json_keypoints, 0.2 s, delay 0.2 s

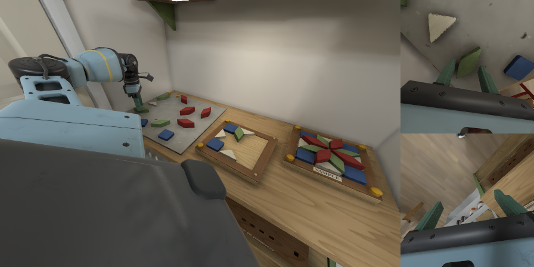R 411 -132 1062, 0 0 -100, 0 100 0, 110. L 128 806 863, 1 0 -100, -18 -98 0, 49. Base. Head 68 39. Camera 180 79 1203, 29 72 -63, 93 -37 0
{"right": {"points": [411.4, -132.1, 1181.7, 411.4, -197.0, 1061.6, 411.4, -67.0, 1061.7]}, "left": {"points": [127.0, 806.2, 983.1, 121.9, 772.4, 863.0, 134.2, 840.3, 863.2]}, "base": [0.0, 0.0, 0.000], "head": [1.190, 0.678]}

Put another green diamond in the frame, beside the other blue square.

{"right": {"points": [411.5, -131.9, 1181.6, 411.5, -196.8, 1061.6, 411.5, -66.8, 1061.6]}, "left": {"points": [128.5, 805.4, 974.3, 123.4, 771.7, 854.2, 136.0, 839.5, 854.4]}, "base": [0.1, 0.1, 0.000], "head": [1.188, 0.677]}
